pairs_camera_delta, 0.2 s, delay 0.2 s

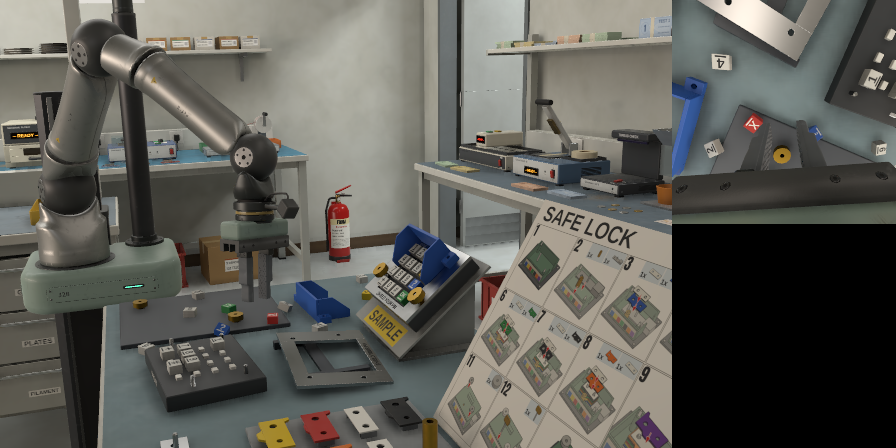R -132 114 1168, 1 100 9, -66 7 -75, 27. Base. Camera 428, -3 -98 -21

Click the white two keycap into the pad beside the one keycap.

position x=+38 y=-5 z=+95 rotation rx=-4.8 ry=-20.6 rz=+0.9 | base forward=+0 left=+0 turn_left=+0.0
